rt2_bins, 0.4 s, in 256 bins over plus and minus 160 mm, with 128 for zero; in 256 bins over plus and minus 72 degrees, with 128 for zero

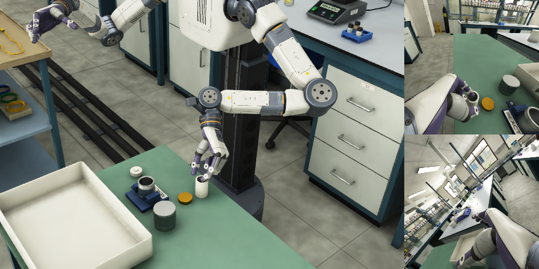R 613 -57 1171, 10 98 -15, 99 -9 7, 96, tips 15 -12 123, 21 106 124, 4 106 125, -13 107 122, -28 104 102. L 451 437 863, 63 6 -77, 9 -100 0, 12, tips 15 -27 125, 16 -65 126, 6 -44 74, -10 -40 66, -21 -39 60. Camera 1098 1234 1710, -52 -64 -57, -78 62 2

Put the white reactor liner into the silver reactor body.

0 128 128 128 128 128 128 0 128 128 128 128 128 128 128 128 128 128 128 128 128 128 128 125 131 139 128 128 128 148 128 134 128 128 121 128 128 128 128 128 128 128 128 128 128
